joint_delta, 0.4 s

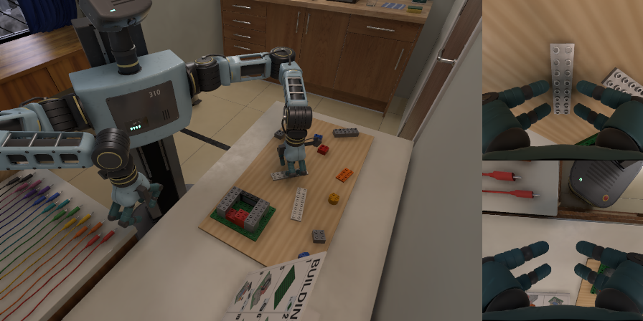R joints 125 43 -114 121 -68 79 130, 385 -132 877, 0 0 -100, -50 86 0, 32, tips 19 -24 109, 19 24 109, -19 24 109, -19 -24 109. L joints 97 78 -101 113 -90 85 15, 421 349 788, 0 0 -100, 94 -34 0, 32, tips 19 24 110, 19 -24 109, -19 -24 109, -19 24 109. Torso joints 542. Base. Camera 870 -124 1451, -61 38 -69, 54 84 -2

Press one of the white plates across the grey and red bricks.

R502500499500501500499501t500500500i500500500m500500500r500500500 L508497452496487462499492t500496499i500503499m500502500r500498500 B500500500
